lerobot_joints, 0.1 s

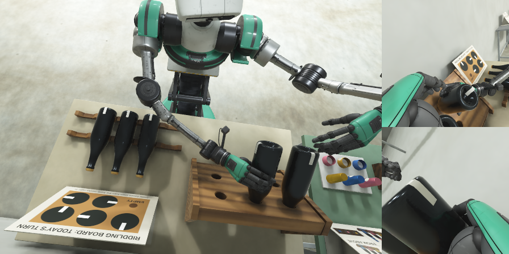R joints 85 -3 -93 55 84 32 34, 615 281 299, 18 97 -13, 60 0 80, 85, tips 15 -4 124, 19 101 126, 3 92 126, -13 93 122, -28 95 107. L joints 91 58 -22 61 108 -107 -19, 504 397 457, -6 -49 -87, -73 61 -29, 96, tips 15 11 123, 21 -105 125, 4 -105 126, -12 -106 122, -28 -102 104. Torso joints 205. Base. Camera 750 -36 950, -40 6 -92, -8 99 10
{"right_j1.pos": 85.4, "right_j2.pos": -3.3, "right_j3.pos": -92.9, "right_j4.pos": 54.8, "right_j5.pos": 83.8, "right_j6.pos": 32.1, "right_j7.pos": 34.4, "right_grip.pos": 89, "right_thumb_x.pos": 15.5, "right_thumb_y.pos": -3.8, "right_thumb_z.pos": 124.2, "right_index_x.pos": 19.3, "right_index_y.pos": 100.7, "right_index_z.pos": 125.8, "right_middle_x.pos": 3.2, "right_middle_y.pos": 91.8, "right_middle_z.pos": 125.7, "right_ring_x.pos": -12.6, "right_ring_y.pos": 93.3, "right_ring_z.pos": 121.9, "right_little_x.pos": -27.6, "right_little_y.pos": 95.1, "right_little_z.pos": 106.9, "left_j1.pos": 90.9, "left_j2.pos": 58.1, "left_j3.pos": -22.5, "left_j4.pos": 60.9, "left_j5.pos": 108.0, "left_j6.pos": -106.9, "left_j7.pos": -18.8, "left_grip.pos": 100, "left_thumb_x.pos": 15.1, "left_thumb_y.pos": 10.5, "left_thumb_z.pos": 123.3, "left_index_x.pos": 21.0, "left_index_y.pos": -104.8, "left_index_z.pos": 124.5, "left_middle_x.pos": 3.9, "left_middle_y.pos": -104.9, "left_middle_z.pos": 125.6, "left_ring_x.pos": -12.3, "left_ring_y.pos": -105.6, "left_ring_z.pos": 121.7, "left_little_x.pos": -27.5, "left_little_y.pos": -101.8, "left_little_z.pos": 103.7, "t1.pos": 205.2, "forward.pos": 0.0, "left.pos": 0.0, "turn_left.pos": 0.0}

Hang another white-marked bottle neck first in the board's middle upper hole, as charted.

{"right_j1.pos": 85.5, "right_j2.pos": -3.1, "right_j3.pos": -93.0, "right_j4.pos": 55.1, "right_j5.pos": 83.8, "right_j6.pos": 31.8, "right_j7.pos": 34.2, "right_grip.pos": 87, "right_thumb_x.pos": 15.5, "right_thumb_y.pos": -3.3, "right_thumb_z.pos": 124.8, "right_index_x.pos": 19.8, "right_index_y.pos": 99.6, "right_index_z.pos": 126.3, "right_middle_x.pos": 3.2, "right_middle_y.pos": 93.8, "right_middle_z.pos": 125.6, "right_ring_x.pos": -12.6, "right_ring_y.pos": 95.8, "right_ring_z.pos": 121.3, "right_little_x.pos": -27.6, "right_little_y.pos": 96.6, "right_little_z.pos": 105.9, "left_j1.pos": 90.8, "left_j2.pos": 58.2, "left_j3.pos": -22.4, "left_j4.pos": 61.1, "left_j5.pos": 108.1, "left_j6.pos": -106.8, "left_j7.pos": -18.7, "left_grip.pos": 100, "left_thumb_x.pos": 15.0, "left_thumb_y.pos": 10.5, "left_thumb_z.pos": 123.3, "left_index_x.pos": 20.9, "left_index_y.pos": -104.4, "left_index_z.pos": 125.1, "left_middle_x.pos": 3.9, "left_middle_y.pos": -104.7, "left_middle_z.pos": 125.6, "left_ring_x.pos": -12.7, "left_ring_y.pos": -105.0, "left_ring_z.pos": 121.7, "left_little_x.pos": -27.7, "left_little_y.pos": -103.4, "left_little_z.pos": 103.3, "t1.pos": 205.3, "forward.pos": 0.0, "left.pos": 0.0, "turn_left.pos": 0.0}
